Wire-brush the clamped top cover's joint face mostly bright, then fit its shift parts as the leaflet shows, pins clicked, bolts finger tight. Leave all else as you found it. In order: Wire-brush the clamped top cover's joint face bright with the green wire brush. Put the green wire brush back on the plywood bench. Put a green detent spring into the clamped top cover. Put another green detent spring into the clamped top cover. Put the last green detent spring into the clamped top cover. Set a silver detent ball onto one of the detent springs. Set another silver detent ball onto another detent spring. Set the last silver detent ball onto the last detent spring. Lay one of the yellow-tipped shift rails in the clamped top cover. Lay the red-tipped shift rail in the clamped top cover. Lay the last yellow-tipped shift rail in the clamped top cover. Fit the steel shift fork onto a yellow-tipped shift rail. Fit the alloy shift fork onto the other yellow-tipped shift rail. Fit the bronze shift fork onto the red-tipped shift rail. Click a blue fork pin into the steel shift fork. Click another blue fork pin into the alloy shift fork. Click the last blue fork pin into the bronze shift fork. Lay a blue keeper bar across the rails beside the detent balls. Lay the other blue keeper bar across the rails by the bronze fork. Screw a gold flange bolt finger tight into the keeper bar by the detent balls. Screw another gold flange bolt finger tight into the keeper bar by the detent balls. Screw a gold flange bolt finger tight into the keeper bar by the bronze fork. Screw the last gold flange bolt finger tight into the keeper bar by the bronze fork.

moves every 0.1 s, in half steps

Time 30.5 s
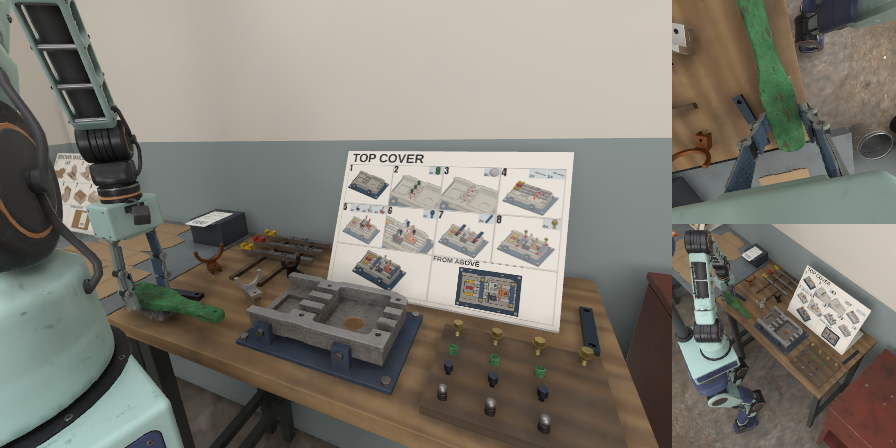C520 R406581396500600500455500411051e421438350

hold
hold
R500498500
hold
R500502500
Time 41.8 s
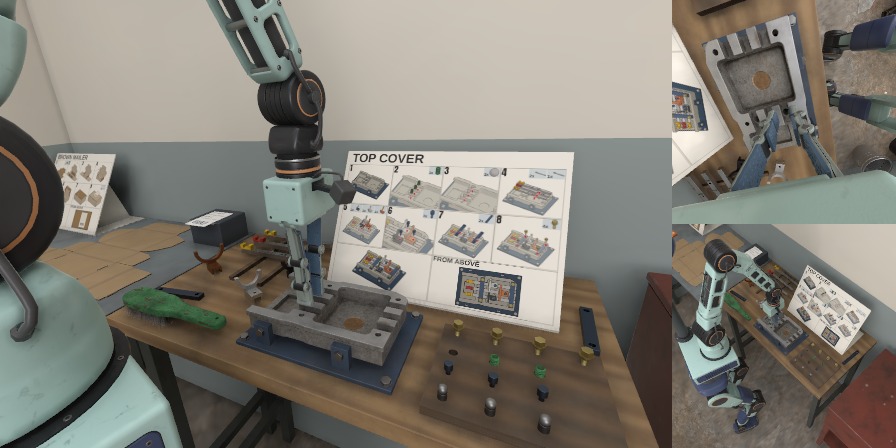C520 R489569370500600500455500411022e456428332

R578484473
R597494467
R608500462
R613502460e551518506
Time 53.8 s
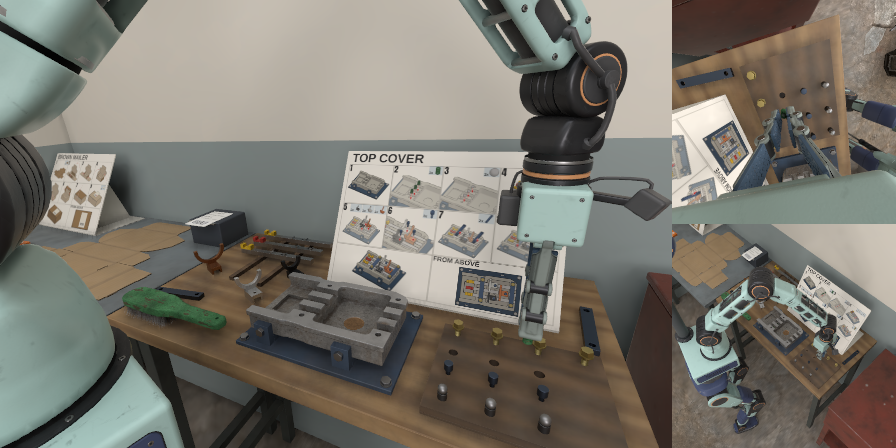C520 R558568345501600500455500411011e494444328

R415452550e429452513
R400470561e429458513
R394486563e434468513
R392496564
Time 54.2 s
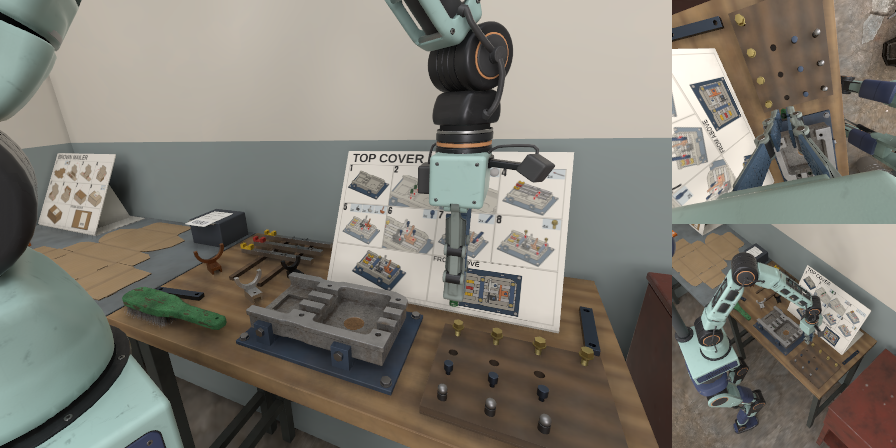C520 R536562358501600500455500411011e478435330

R391500565
R391500565
R392500564
R394500563
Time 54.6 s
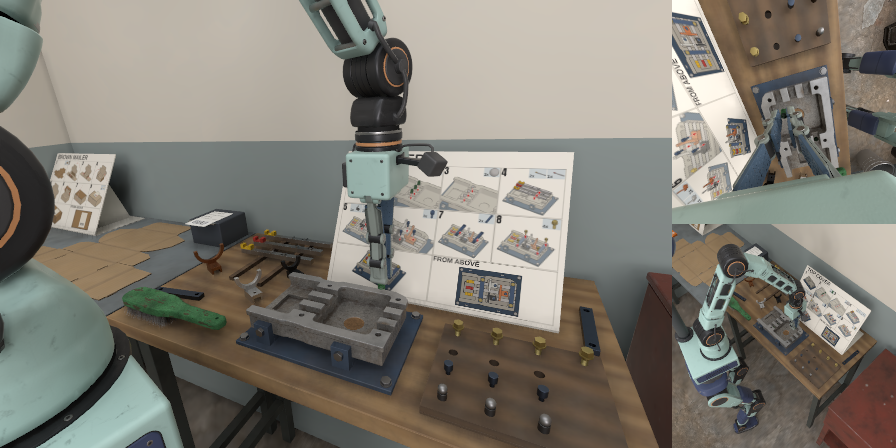C520 R513563372501600500455500411011e466431332

R401500558
R412502553
R429508542
R444516533
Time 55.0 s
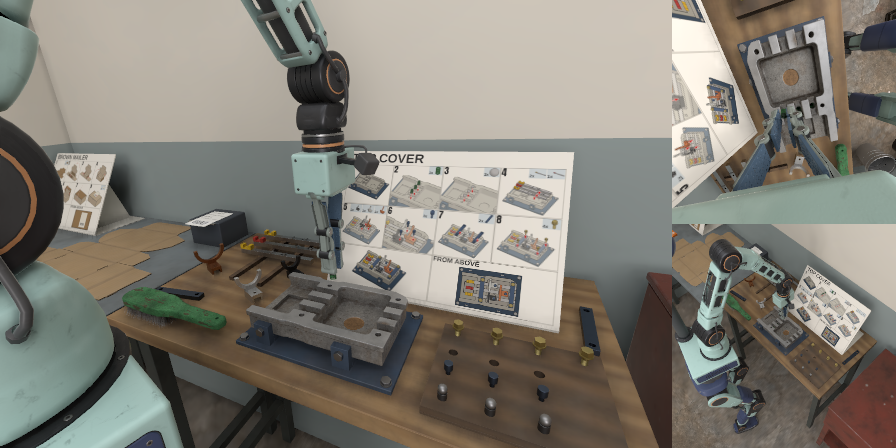C520 R495564383500600500455500411011e459429335

R469524518
R488526507
R498516501
hold
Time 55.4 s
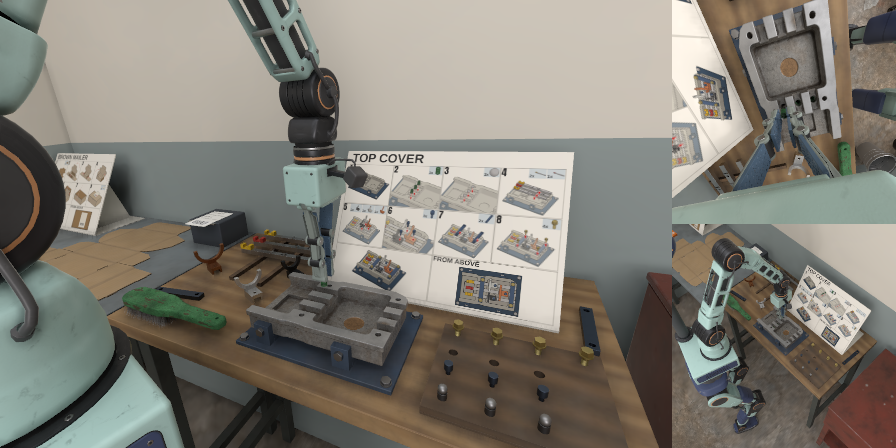C520 R492568384500600500455500411011e459431338

R500500500
Re493500505
hold
hold
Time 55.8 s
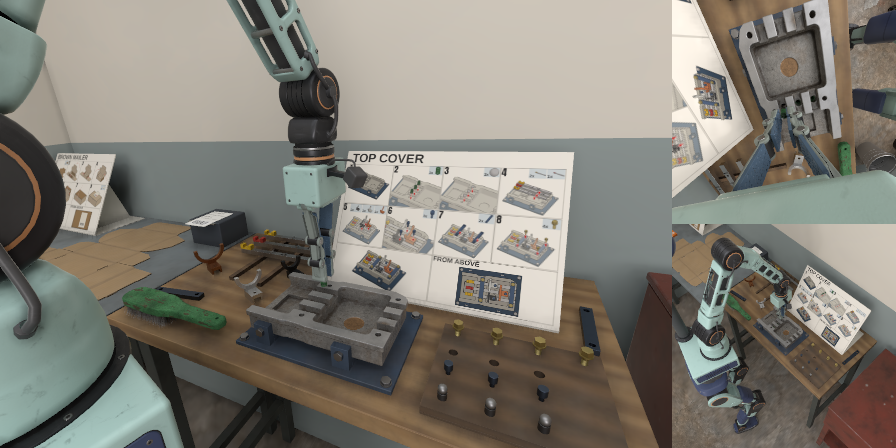C520 R492568384500600500455500411011e458431339

R502506499
R502512499
R500516500
R500516500
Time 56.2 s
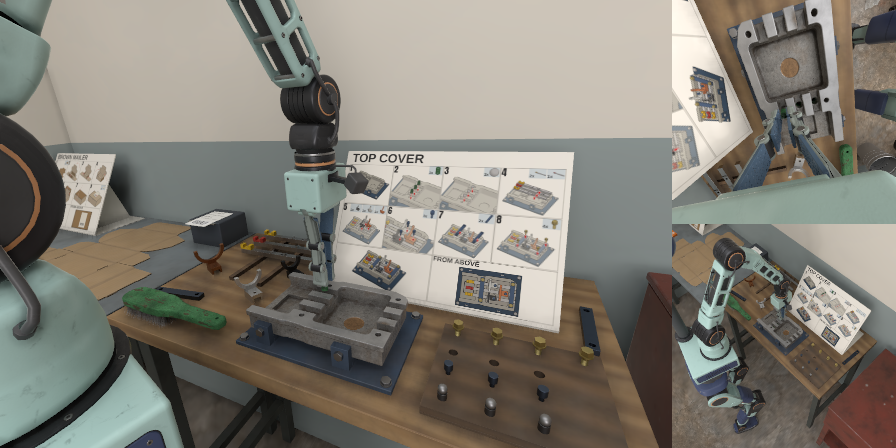C520 R492571384500600500455500411011e459432340

R500514500
R500514500
R500514500
R500512500
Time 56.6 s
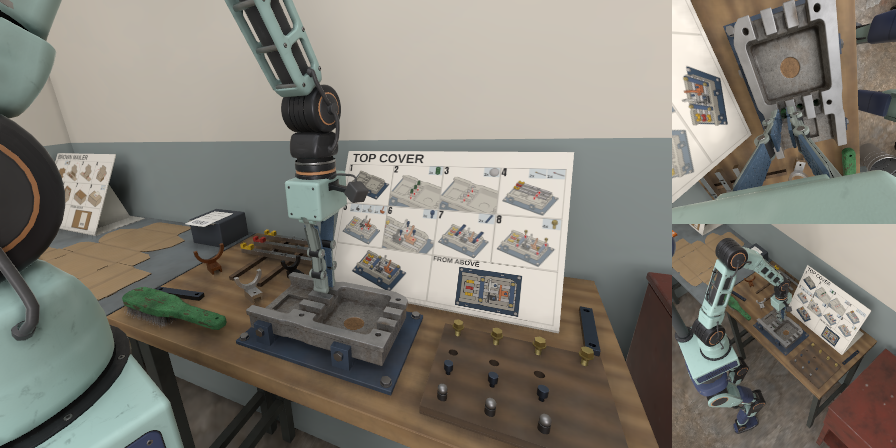C520 R492574384500600500455500411011e461433342

R500508500
hold
hold
hold
R500500500500498500510
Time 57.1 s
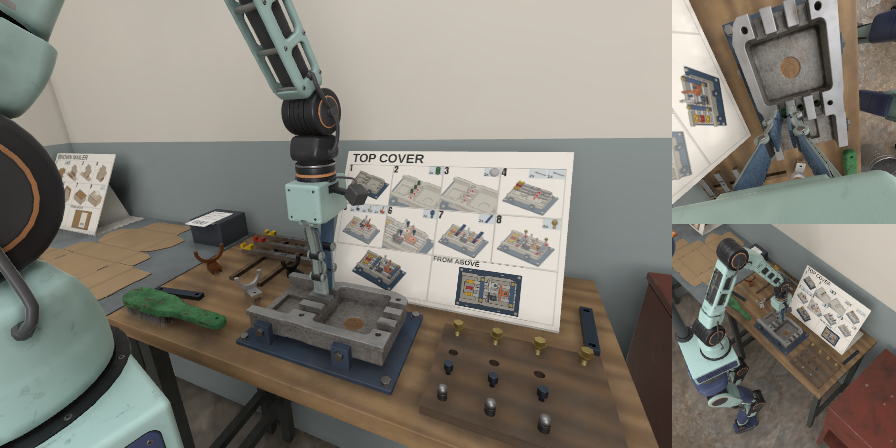C520 R492574384500600500455500411011e461434343

R500500500500498500506
hold
hold
hold
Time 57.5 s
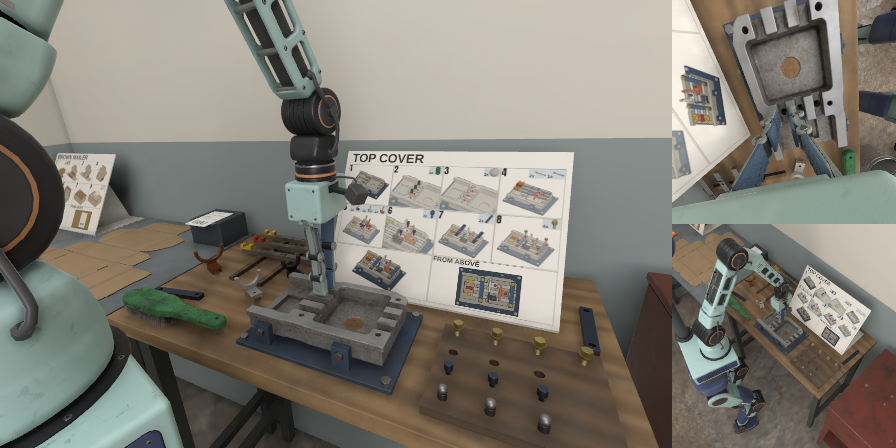C520 R492574384500600500456500410017e461434343

hold
R500484500
R505470496500500500505
R518466477
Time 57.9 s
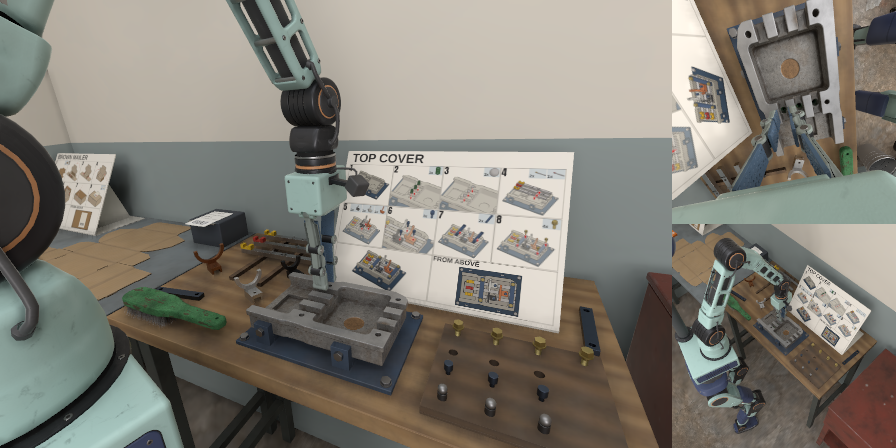C520 R493570383500600500456500410021e460432341

R536474452
R554486429
R565494413
R573498406
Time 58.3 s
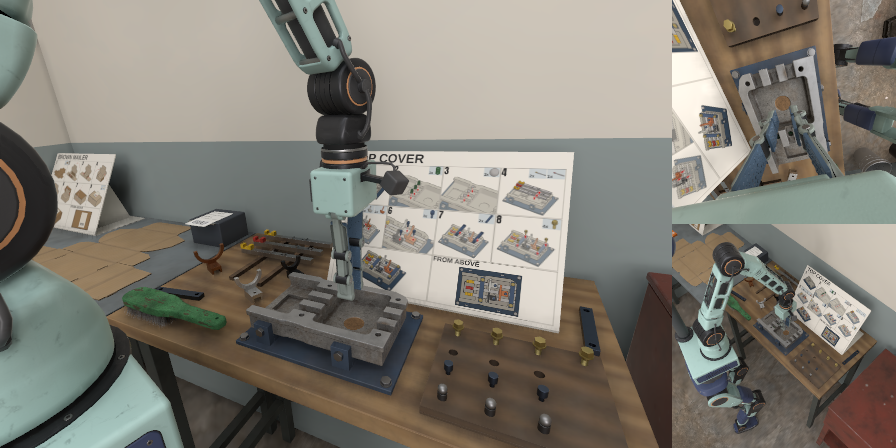C520 R503567370500600500456500410022e463429332

R573500401
R576500400e529500470
R575502400e530502474
R565508413e534506479
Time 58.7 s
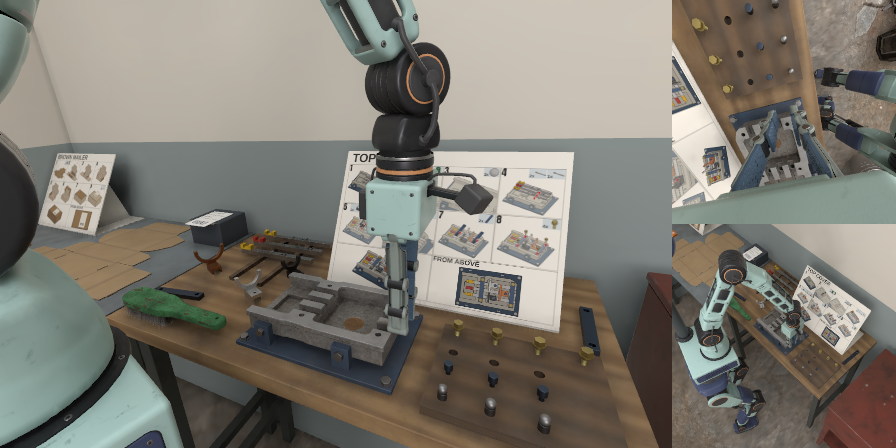C520 R521568345500600500456500410022e470429324

R558514423e537510484
R545528442
R529538461
R514538481
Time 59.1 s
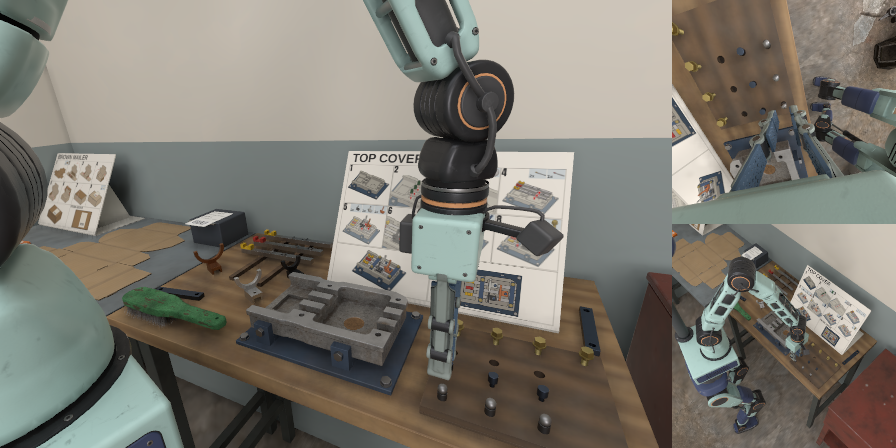C520 R530574334499600500456500410022e479432322

R506530493
R500516500
hold
hold
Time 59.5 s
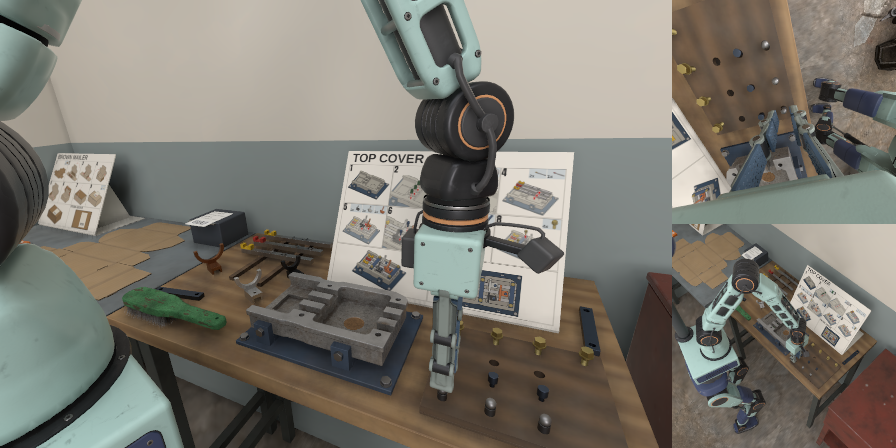C520 R530577334500600500456500410022e482434323

hold
R500512500
R500522500
R501526502
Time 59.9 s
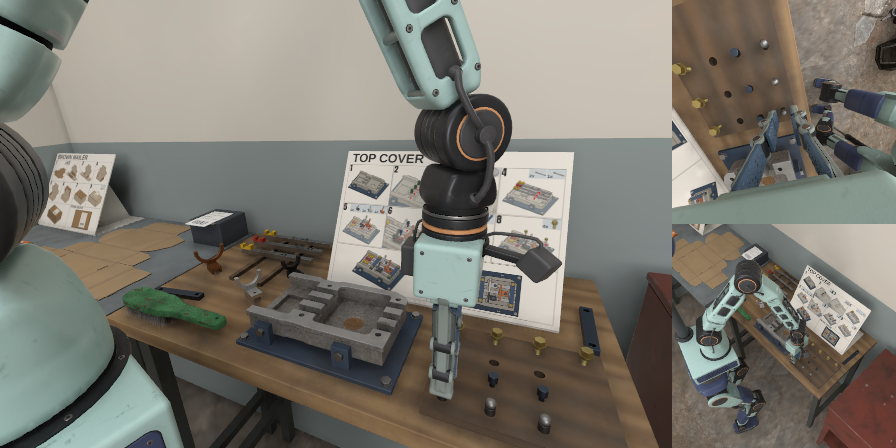C520 R530580334500600500456500410022e484436324

R501522502
R500514500
R500504500
hold
R500498500500502500487
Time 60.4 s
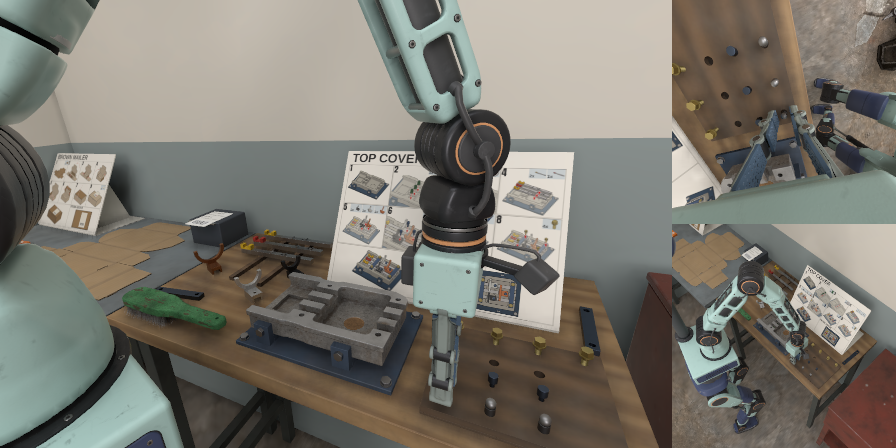C520 R530583334500600500456500410022e486437325

R500500500
hold
hold
hold
hold
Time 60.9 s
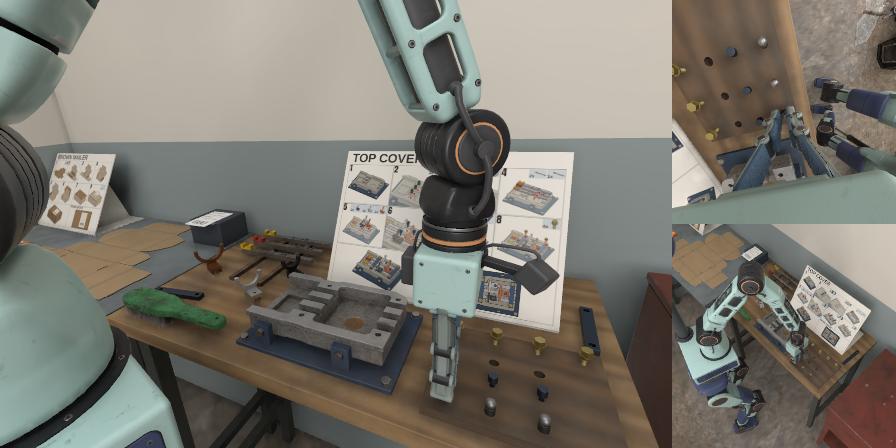C520 R530583334500600500455500411011e486437325

R500484500
R497468503
R489452509
R476442519
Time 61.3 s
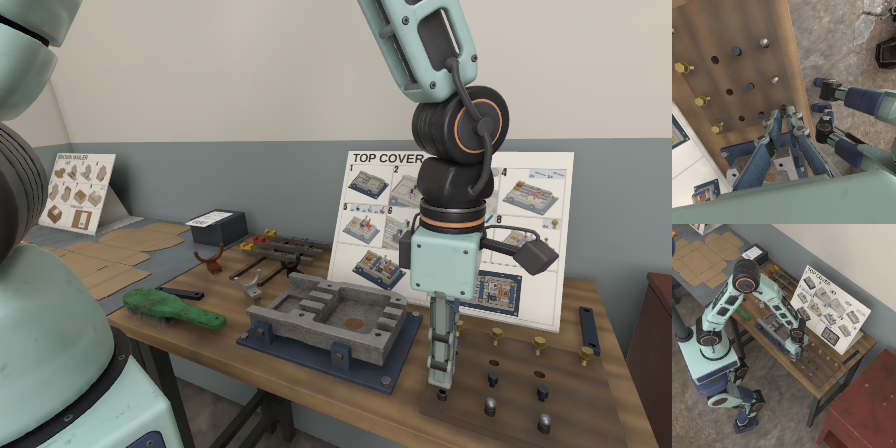C520 R529578334500600500455500411011e481434323

R455444537
R434452555
R416470569
R410486574
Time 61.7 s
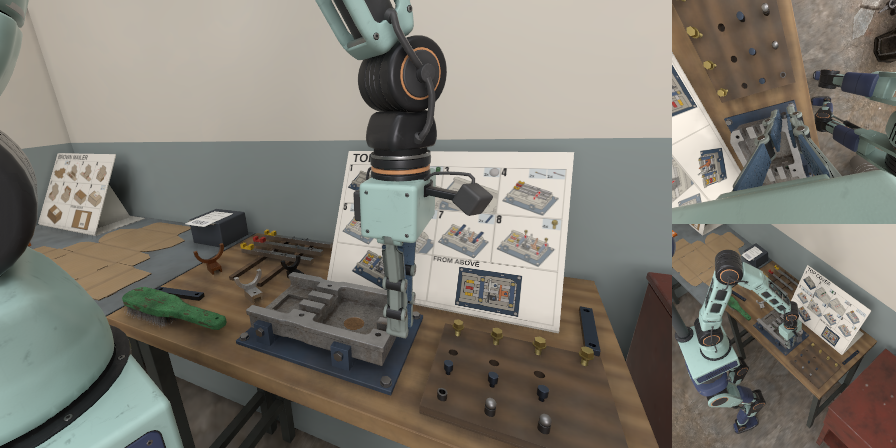C520 R516566346501600500455500411011e467427322

R407496577
R407500577
R415502570
R426504560e470500522
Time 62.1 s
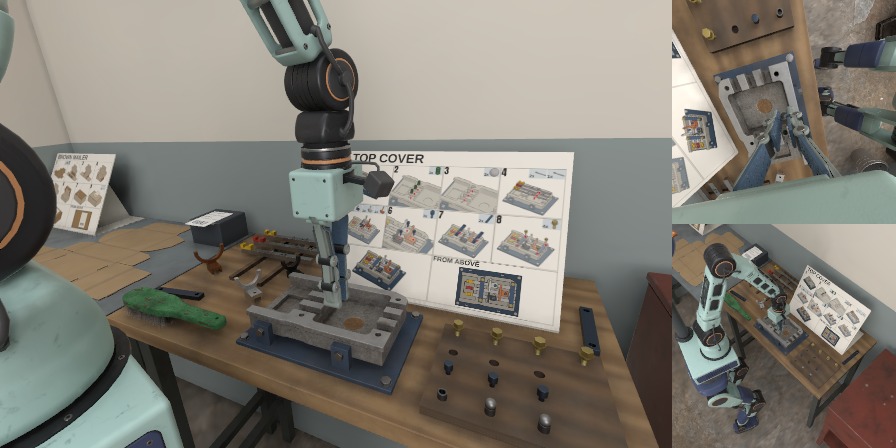C520 R496566362501600499455500411011e458426325

R441510550
R456518539
R476524521
R491524508
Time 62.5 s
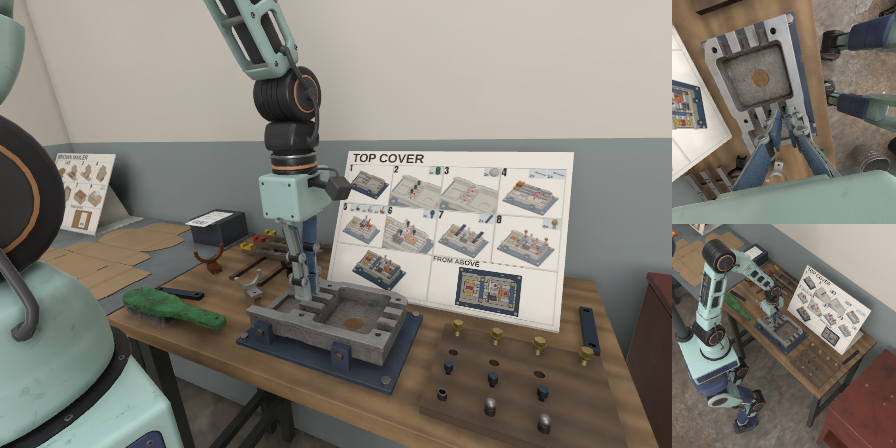C520 R486568370500600500455500411011e455427331

R498514501
hold
hold
R500500500
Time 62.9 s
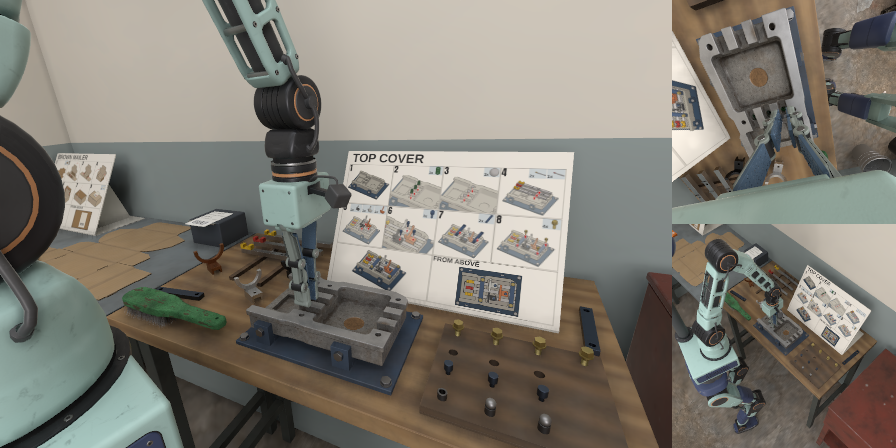C520 R485571371500600500455500411011e456428332

R500502500
R500506500
R501512502
R501514502
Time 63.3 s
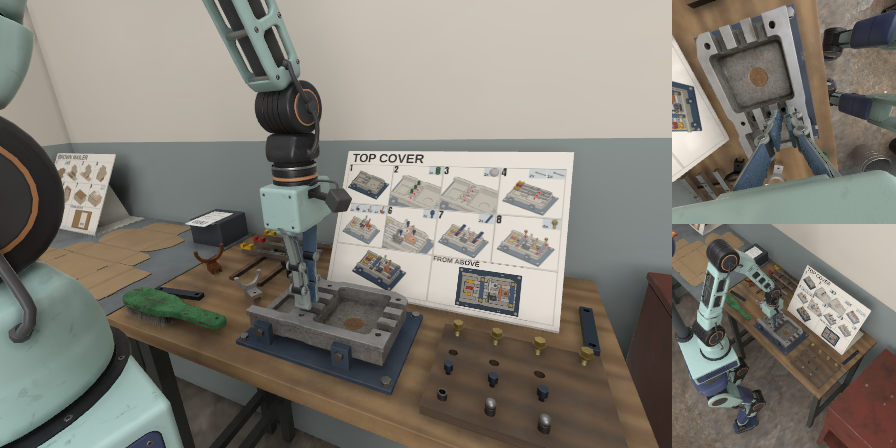C520 R486573371500600500455500411011e457428334

R500514500
hold
hold
hold
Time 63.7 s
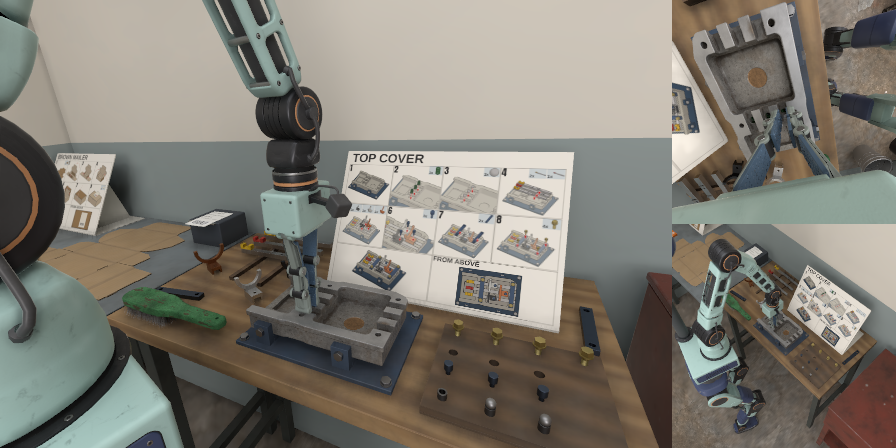C520 R485574371500600500455500411011e458429335

R500500500499498498506
hold
R498500501500500500500
R500500500
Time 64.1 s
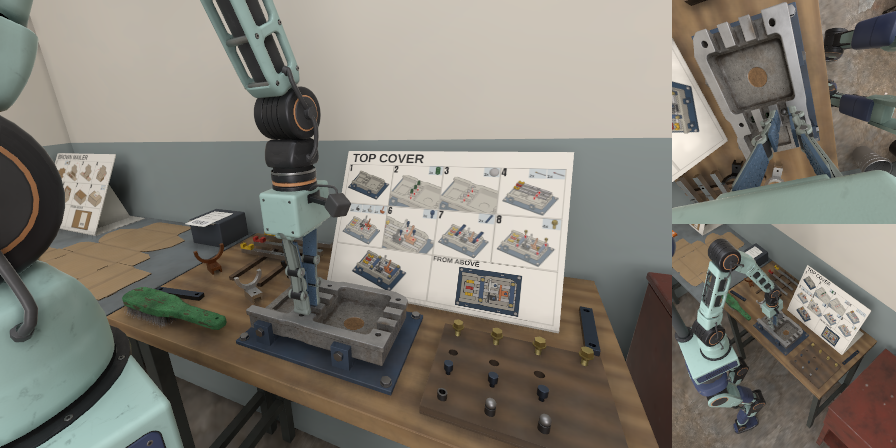C520 R485574371500600500456500410017e458429335

hold
hold
hold
R500486500
R504472498500500500505
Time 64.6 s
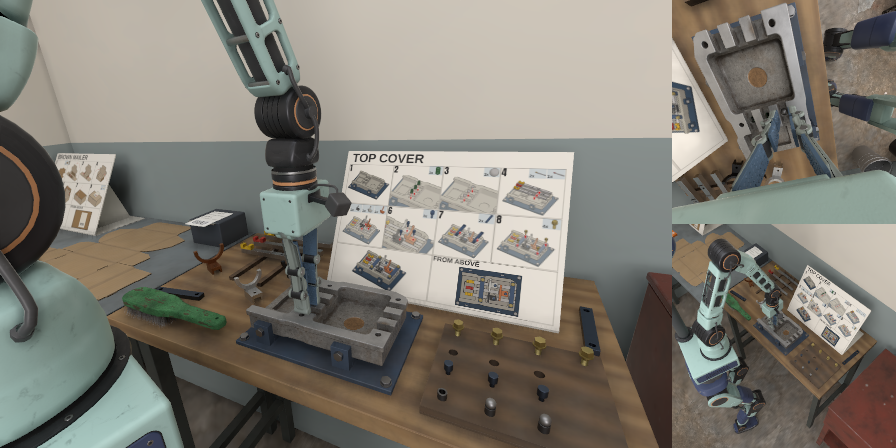C520 R485573371500600500456500410017e457429334

R520468485
R543472468
R566484452
R580494439
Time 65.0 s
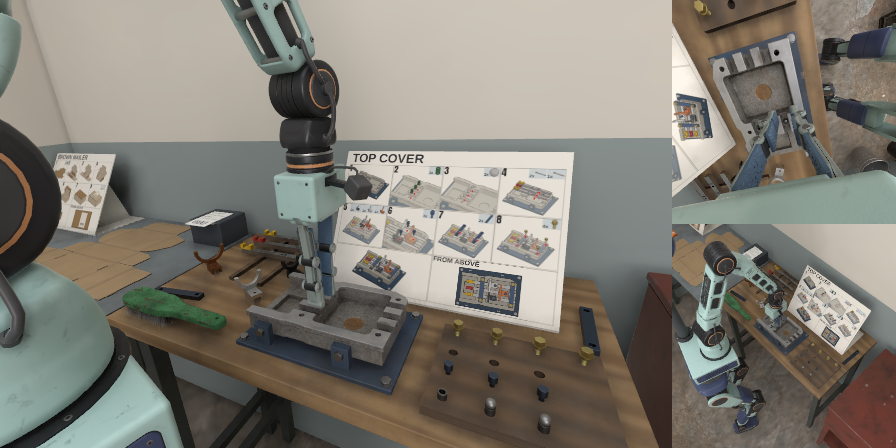C520 R492567366500600500456500410022e458427328

R589500433500500500500
R594500429
R597500428
R597500428
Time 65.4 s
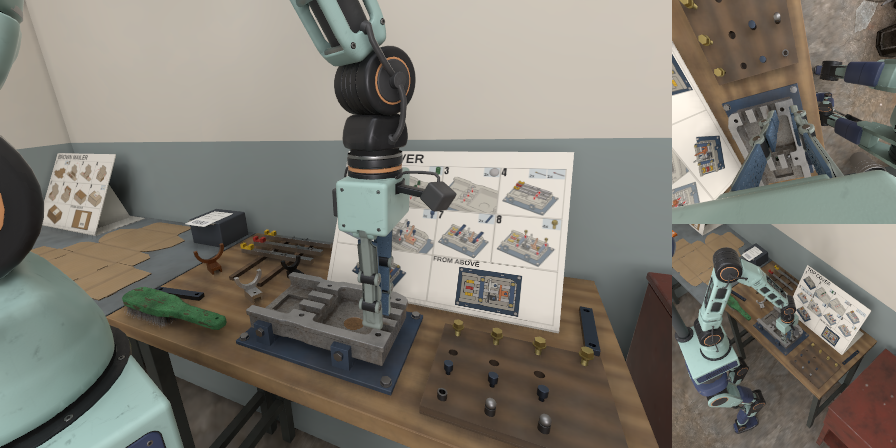C520 R514567349500600500455500410022e468428323

R594500429e546514491
R593502432e547518493
R582510438e549522492
R572518445e551524491
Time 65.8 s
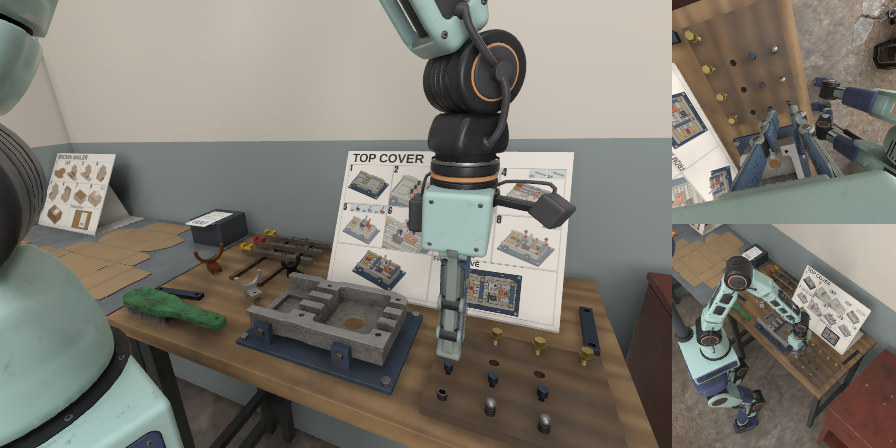C520 R534568334500600500456500410022e478432321

R551530461e547524497
R533538475e542524501
R515536489e530520504
R506526498e518514505
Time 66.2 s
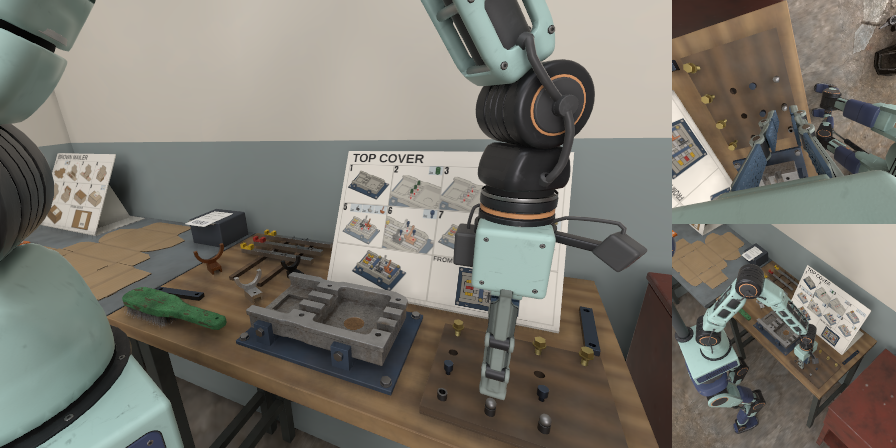C520 R542575328500600500456500410022e488437321

R500516500e509508505
Re503502501
hold
hold
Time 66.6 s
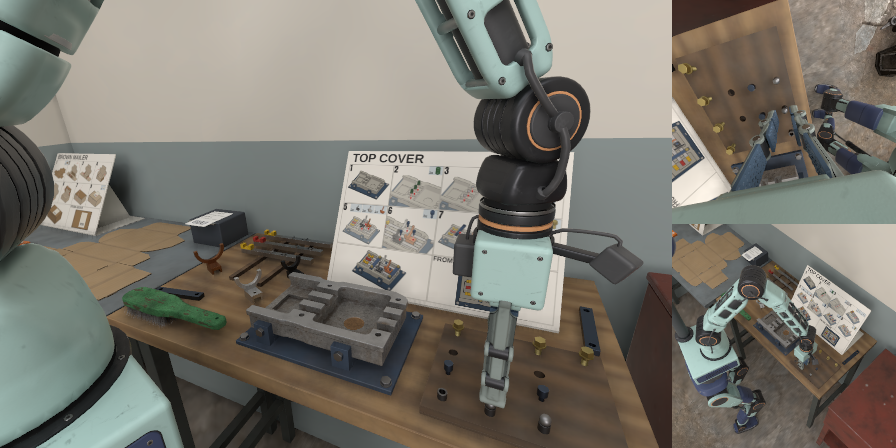C520 R542577328500600500455500410022e489438321

R500510500
R499522498
R499526498
R500522500
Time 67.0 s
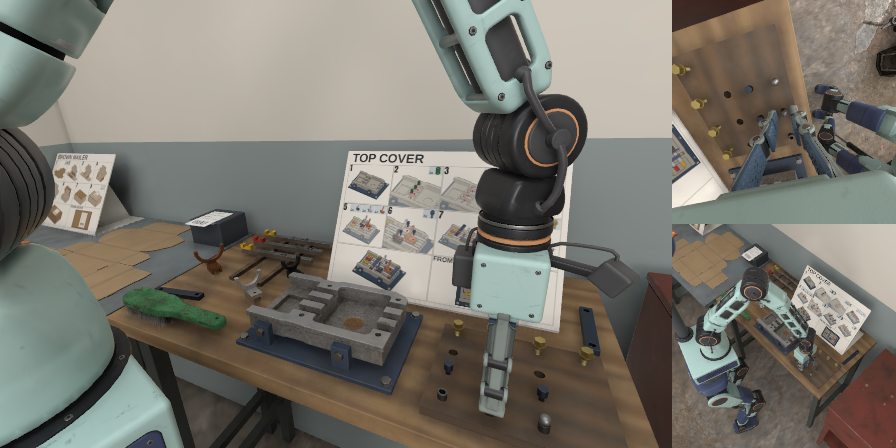C520 R542581328500600500455500410022e491440322

hold
R501504502
R500500500
R500500500500500500487
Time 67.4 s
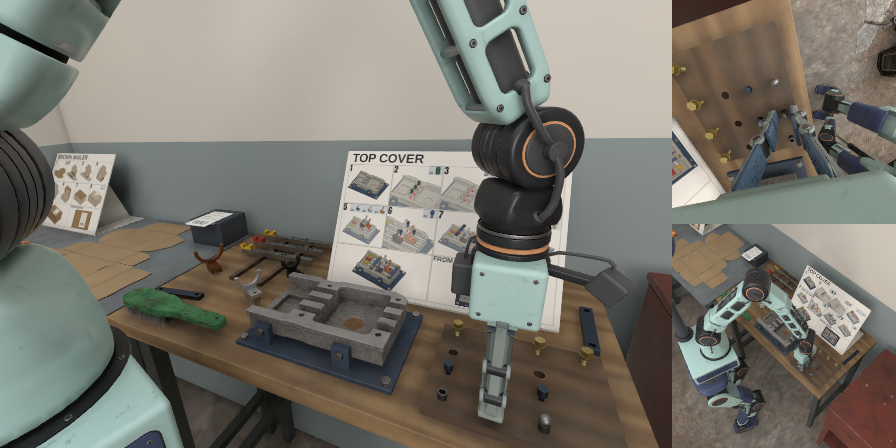C520 R542583328500600500455500410022e493441322

hold
hold
hold
hold
R500500500500500500497
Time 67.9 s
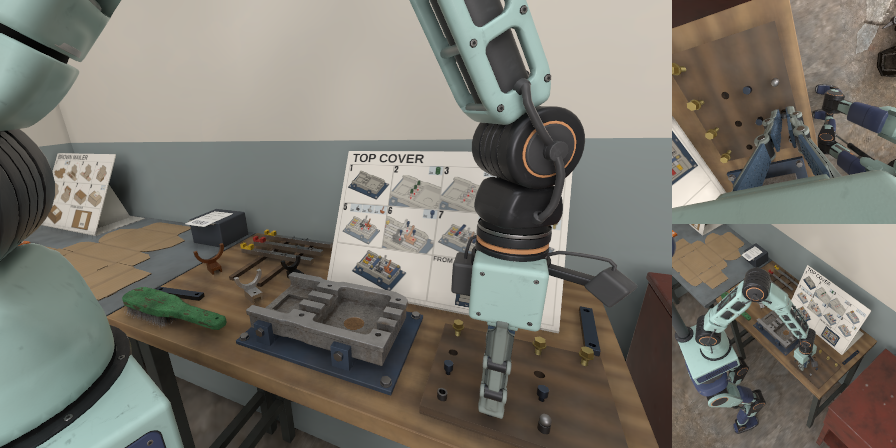C520 R542583328500600500455500410011e493441322

hold
hold
R500484500
R497466503
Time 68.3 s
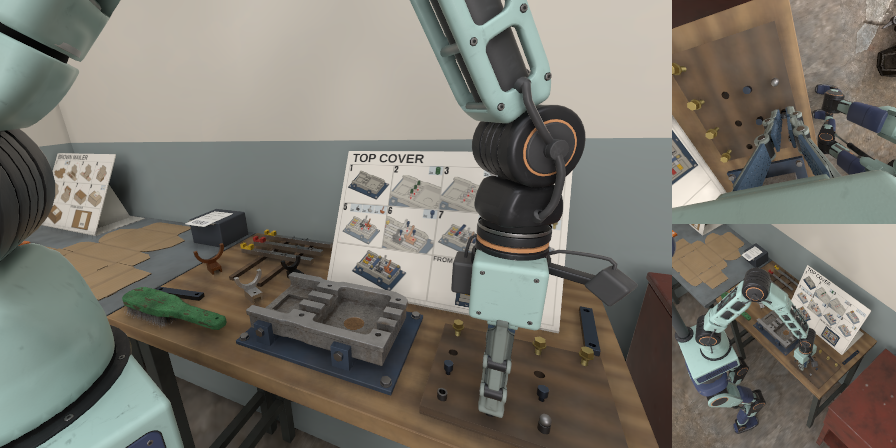C520 R542581328500600500455500410011e492440322

R490450511
R476442521
R455444541
R433454562
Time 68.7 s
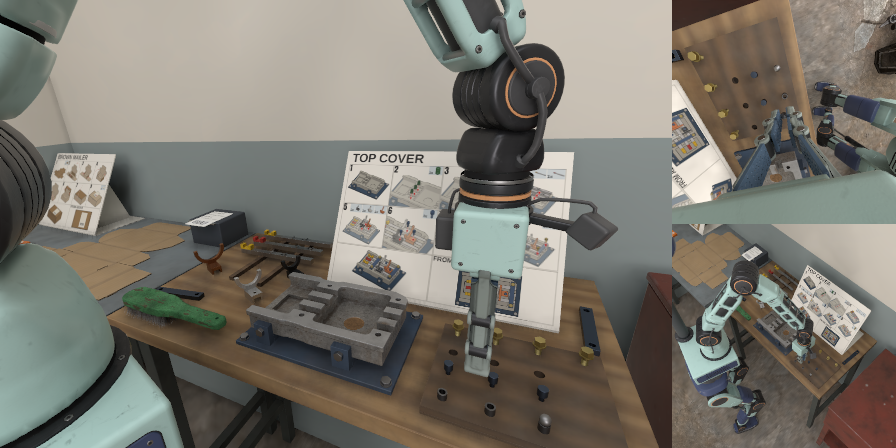C520 R537570333501600500455500410011e481433321

R419472574
R411486582e441482521
R410496584e449488524
R406500586e456492523
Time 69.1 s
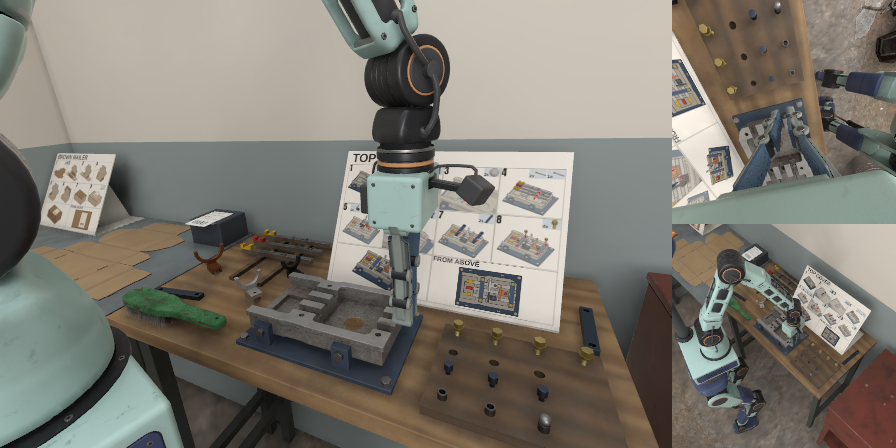C520 R518566351501600500455500410011e468428325

R409500583e461494521
R411500582e464496522
R418500577
R427504568
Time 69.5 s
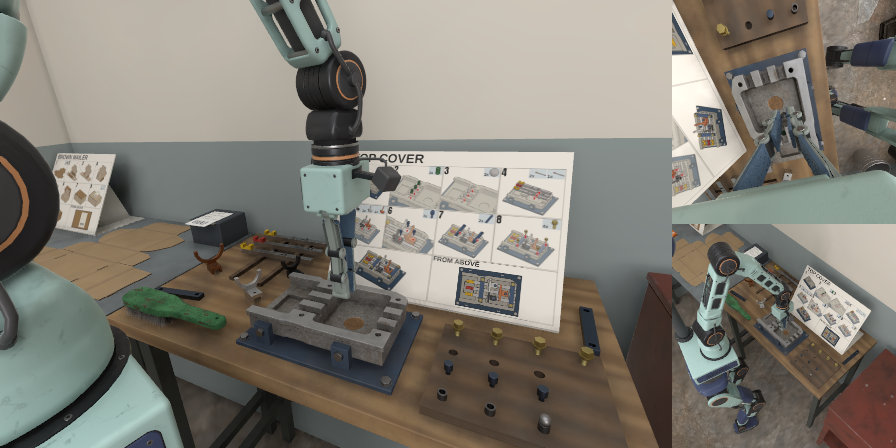C520 R501566366501600499455500410011e459427330

R441510556
R456518541
R475524524
R491524508
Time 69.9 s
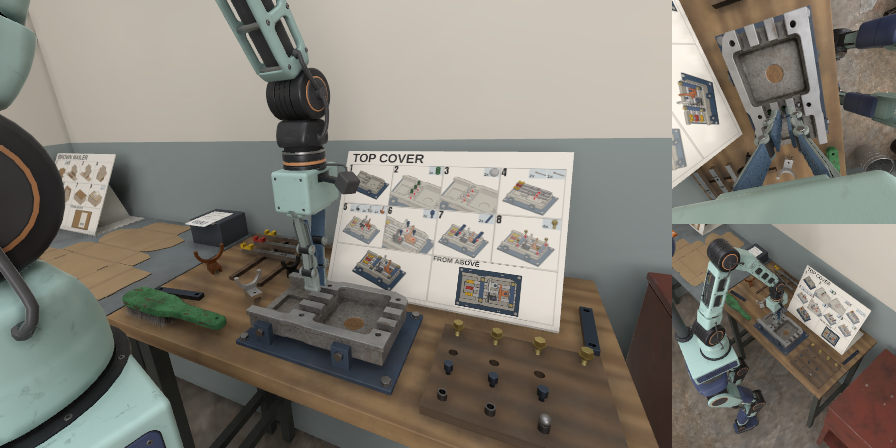C520 R489569378501600500455500410011e457429335

R498514501
R502504499
hold
hold
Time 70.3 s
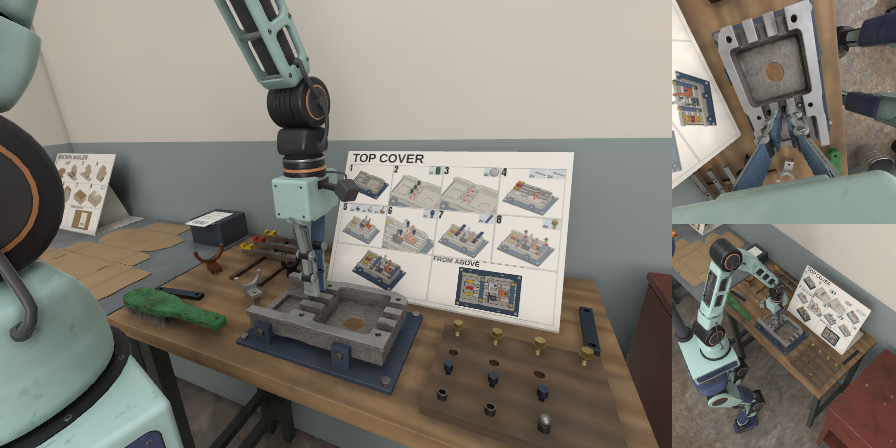C520 R489571378500600500455500410011e458430337

R500506500
R500512500
R500514500
R500514500
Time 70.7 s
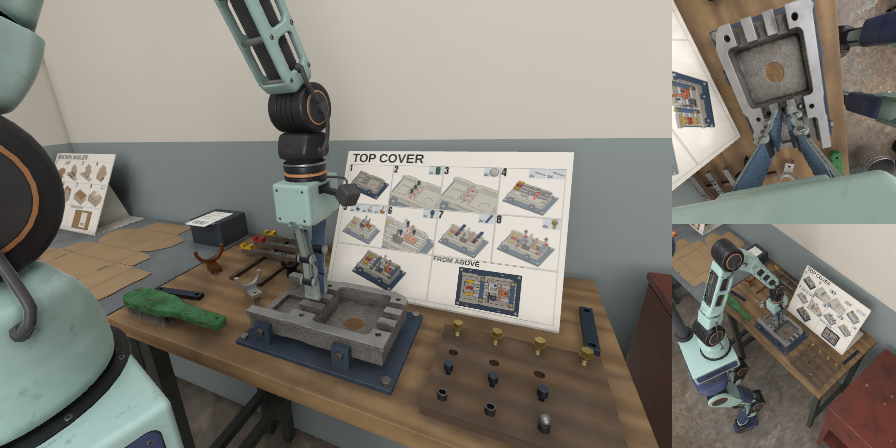C520 R489573378500600500455500410011e459431338

hold
hold
R500500500
hold
R500500500500500500506
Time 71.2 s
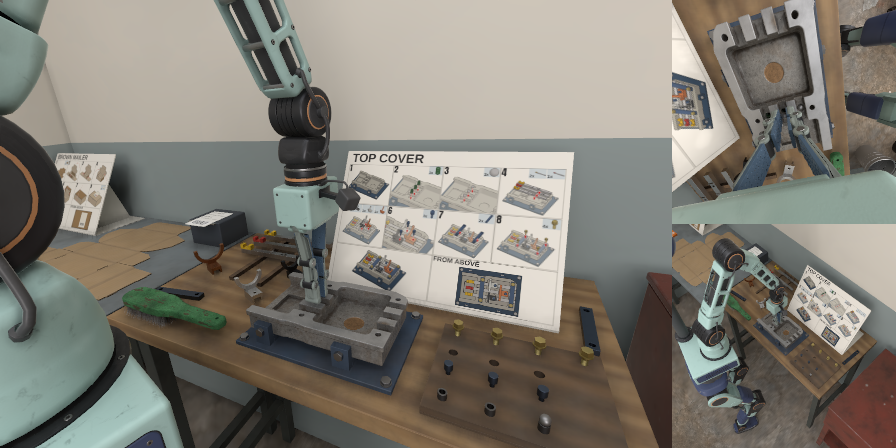C520 R489574378500600500455500410011e460431339

hold
hold
hold
hold
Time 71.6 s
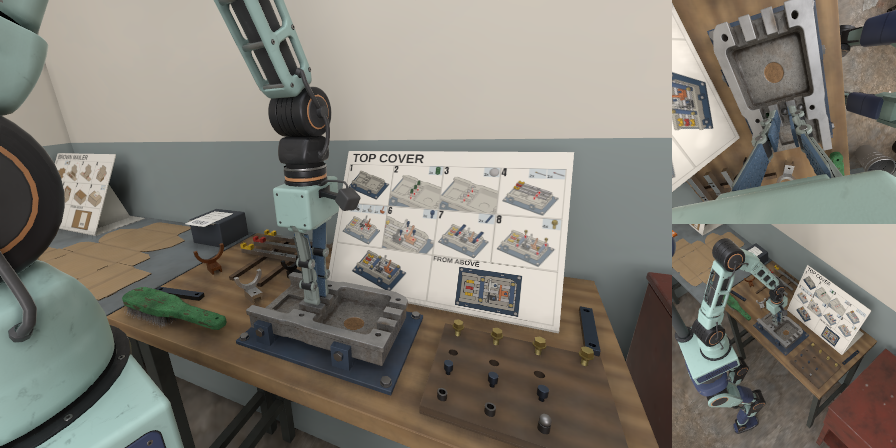C520 R489574378500600500455500410017e460431339

hold
R500486500
R503472497500500500505
R521466482
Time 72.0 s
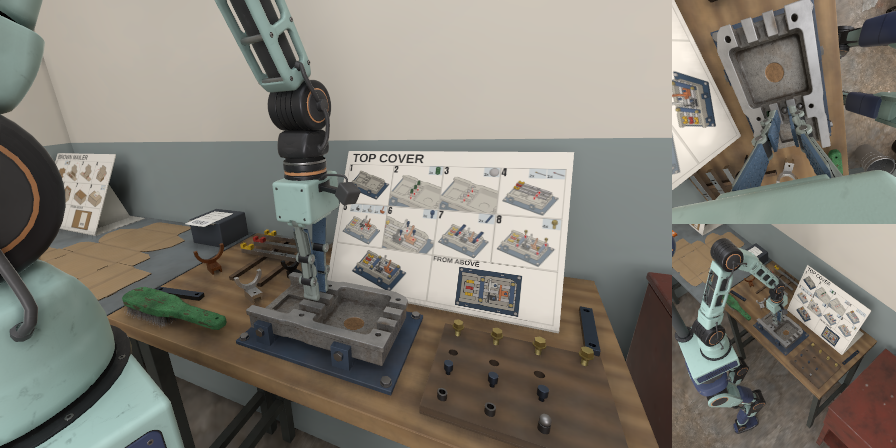C520 R489571378500600500455500410018e458430336

R543472464
R566484445
R578496434
R588500425
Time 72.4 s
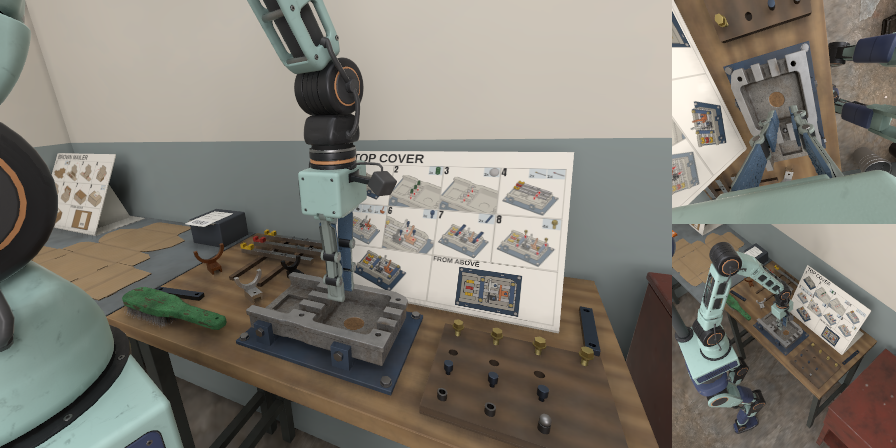C520 R502567367500600500455500410022e462428330

R593500423e536506482
R592500421e539508483
R592500421e545510483
R593500423e547512482
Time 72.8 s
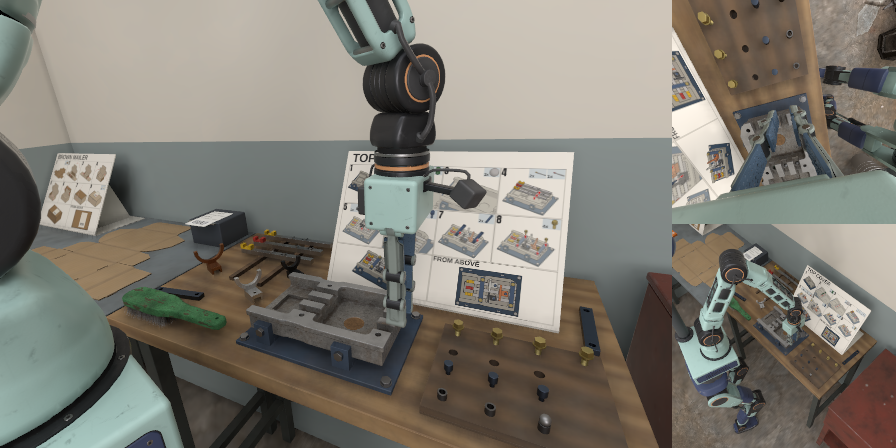C520 R522567349500600500456500410022e472430325

R593502423e549516481
R592502421e550520480
R592502421e552522480
R582508432e551524482
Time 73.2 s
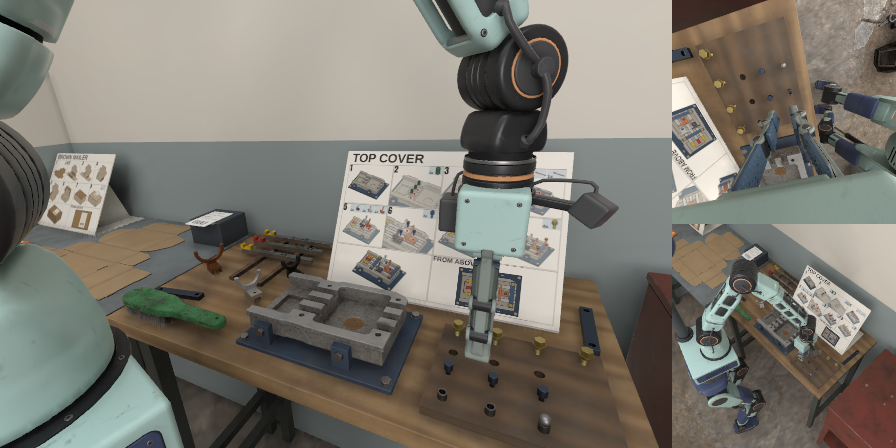C520 R542567332500600500456500410022e483434321

R571516441e550528485
R552530458e545528489
R531538471e540528496
R514536487e527520502
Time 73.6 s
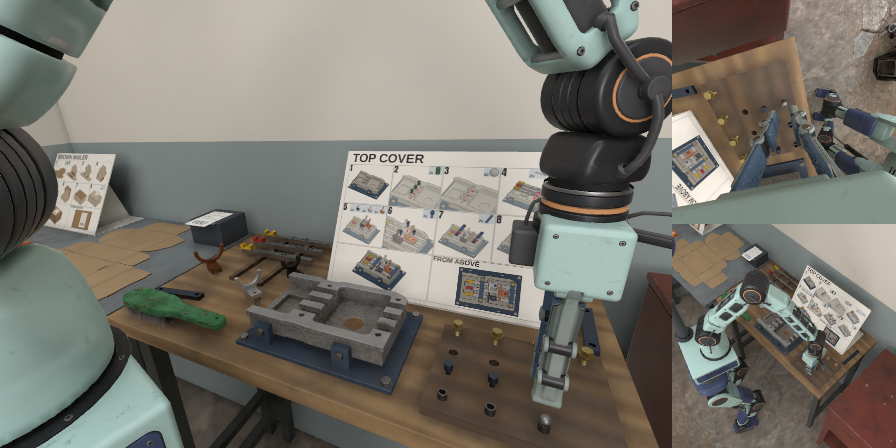C520 R554573322499600500455500410022e493440318

R505528496e517514504
R500516500e507508501
Re502502499
R500498500502500499500
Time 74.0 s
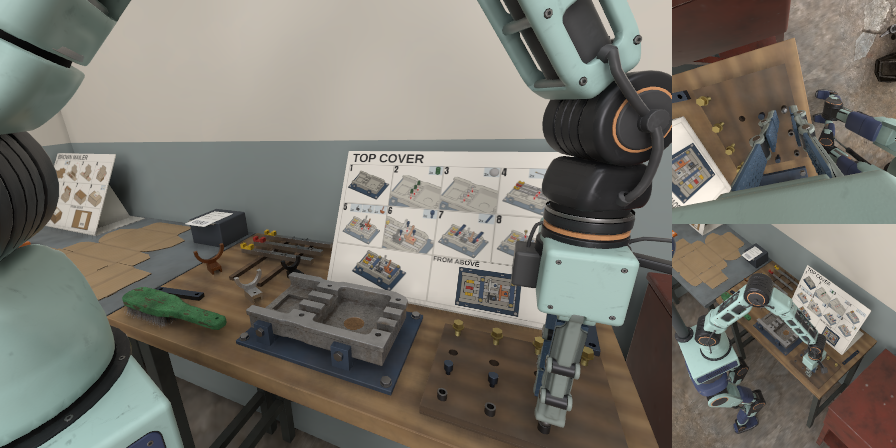C520 R554577322500600500455500410022e496442318

hold
hold
hold
hold
R500512500
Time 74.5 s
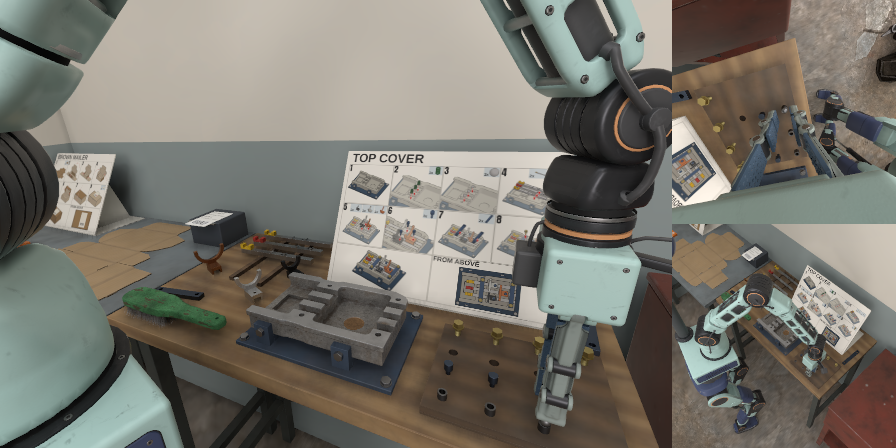C520 R554577321500600500456501410022e496442318

R502524499
R502528499
R500522500
R500512500
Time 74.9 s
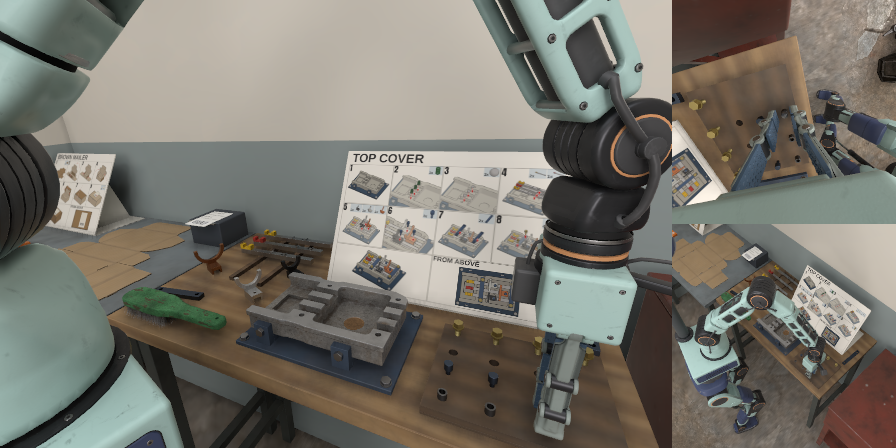C520 R555582321500600500456500410022e499445318

hold
hold
R500500500500500500487
hold
